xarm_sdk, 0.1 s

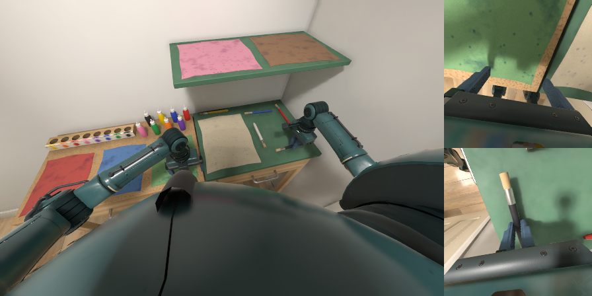R 435 -442 832, 0 -1 -100, 100 5 0, 13. L 412 60 830, 0 0 -100, 0 -100 0, 110. Base. Head -13 54. Camera 100 -16 1394, 57 -13 -81, -22 -97 0
right.set_servo_cartesian([435.5, -441.6, 831.6, 179.9, 0.6, 93.1])
right.set_gripper_position(103)
left.set_servo_cartesian([412.2, 60.2, 830.2, -180.0, 0.0, 0.0])
left.set_gripper_position(850)
base.move(0.0, 0.0, 0.0)
head.move(-12.9, 54.2)

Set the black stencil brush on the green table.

right.set_servo_cartesian([442.3, -420.6, 853.6, 179.9, 0.5, 93.0])
right.set_gripper_position(83)
base.move(-0.2, -0.1, 0.0)
